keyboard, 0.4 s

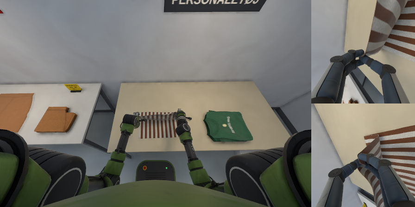R 190 841 428, 0 81 59, -14 58 -80, 0, tips 0 -7 143, 12 -2 144, -12 3 146. L -154 838 412, -1 63 77, 14 77 -63, 0, tips 0 1 141, 12 -6 145, -12 -2 143. Base. Head 0 57. Camera 1829, 0 84 54, 100 0 0

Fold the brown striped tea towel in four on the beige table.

R> f27 s24 L> d1 f26 s24 k2
